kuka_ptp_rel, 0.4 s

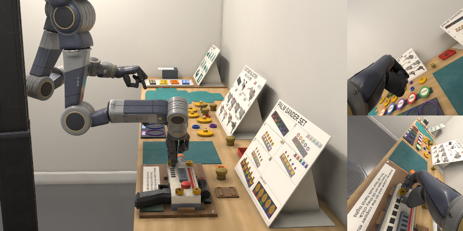R joints 34 5 -14 87 38 -91 -90, 389 -204 62, 1 0 -100, 31 95 0, 16, tips 13 30 124, 23 63 125, 6 59 124, -10 40 64, -21 39 58. L joints 26 -20 16 113 79 -58 -78, 411 274 220, 62 -16 -76, -74 20 -64, 0, tips 21 -44 80, 17 -48 125, 6 -44 74, -10 -40 66, -22 -39 59. Torso joints 796. Base. Camera -35 -1524 614, 30 92 -27, 95 -30 1

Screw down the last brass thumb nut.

R: PTP_REL {A1 2.88, A2 -17.97, A3 -5.00, A4 13.87, A5 -18.05, A6 29.71, A7 43.38}
R: GRIP(0.0)
R: SET_thumb({thumb_x 0.5, thumb_y 2.3, thumb_z -0.4})
R: SET_index({index_x -0.3, index_y -1.7, index_z 0.6})
R: SET_middle({middle_x -1.0, middle_y -2.0, middle_z 0.3})
R: SET_ring({ring_x 0.1, ring_y 0.0, ring_z -3.7})
R: SET_little({little_x -0.3, little_y 0.8, little_z -3.0})
L: PTP_REL {A1 -0.10, A2 0.28, A3 -0.13, A4 -0.21, A5 -0.28, A6 0.16, A7 0.19}
